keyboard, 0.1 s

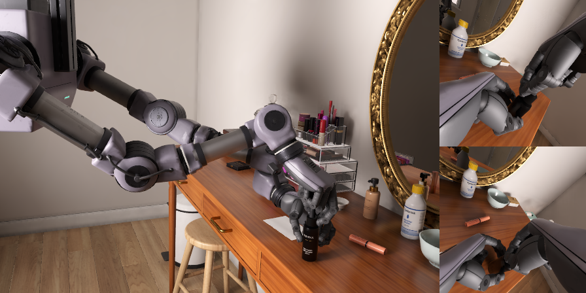R 218 346 809, 1 100 0, 86 -1 -50, 0, tips 22 43 121, 21 54 123, 5 61 125, -12 43 56, -28 40 51. L 216 396 809, -13 41 -90, -99 0 14, 29, tips 15 -23 125, 22 -67 125, 5 -67 124, -12 -43 56, -28 -40 51. Base. Camera 447, 1 24 97, 100 -4 0

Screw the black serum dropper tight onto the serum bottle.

R> z36 thumb -1 -12 1 index 1 10 0 middle 0 7 1 ring 0 2 2 little 0 -1 1 L> x1
